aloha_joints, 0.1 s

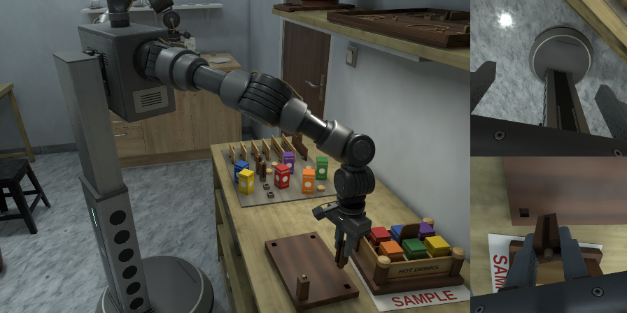R joints 68 85 -108 54 -55 21 76, 255 -805 126, 1 1 -100, 18 98 1, 23. L joints 136 29 -111 144 -59 26 -155, 338 189 421, 0 0 -100, 0 -100 0, 110. Torso joints 868. Base. Camera -393 -1201 770, 53 71 -46, 79 -61 -2
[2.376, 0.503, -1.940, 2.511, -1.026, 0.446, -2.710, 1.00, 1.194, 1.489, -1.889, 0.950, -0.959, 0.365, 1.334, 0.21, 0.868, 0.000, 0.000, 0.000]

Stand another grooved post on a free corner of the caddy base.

[2.375, 0.504, -1.942, 2.511, -1.026, 0.445, -2.711, 1.00, 1.164, 1.404, -2.027, 0.732, -0.866, 0.545, 1.495, 0.00, 0.868, 0.000, 0.000, 0.000]
